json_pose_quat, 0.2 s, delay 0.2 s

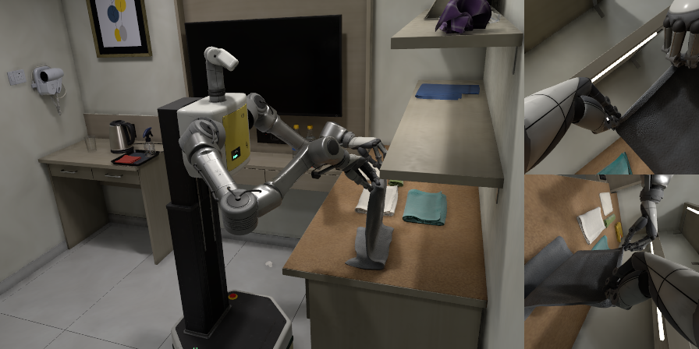R 656 -112 264, 68 -1 -73, 1 100 0, 0, tips 19 51 131, 26 58 135, 5 59 135, -11 51 130. L 658 93 265, 57 -13 -81, -79 18 -59, 0, tips 18 -45 135, 26 -57 136, 6 -59 135, -11 -51 131. Base. Camera 884 -1544 887, -37 86 -36, 93 37 -7
{"right": {"position": [0.656, -0.112, 0.264], "rotation": [0.365, 0.005, 0.931, -0.003], "gripper": 0.000, "thumb": [0.019, 0.051, 0.131], "index": [0.026, 0.058, 0.135], "middle": [0.005, 0.059, 0.135], "ring": [-0.011, 0.051, 0.130]}, "left": {"position": [0.658, 0.093, 0.265], "rotation": [0.194, -0.595, 0.742, -0.240], "gripper": 0.000, "thumb": [0.018, -0.045, 0.135], "index": [0.026, -0.057, 0.136], "middle": [0.006, -0.059, 0.135], "ring": [-0.011, -0.051, 0.131]}, "base": [0.000, 0.000, 0.000]}

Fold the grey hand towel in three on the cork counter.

{"right": {"position": [0.688, -0.112, 0.228], "rotation": [0.396, 0.025, 0.918, 0.006], "thumb": [0.021, 0.073, 0.119], "index": [0.022, 0.042, 0.128], "middle": [0.005, 0.048, 0.130], "ring": [-0.011, 0.050, 0.130]}, "left": {"position": [0.691, 0.094, 0.230], "rotation": [0.206, -0.591, 0.736, -0.256], "thumb": [0.022, -0.079, 0.118], "index": [0.020, -0.034, 0.126], "middle": [0.006, -0.050, 0.130], "ring": [-0.011, -0.052, 0.131]}}
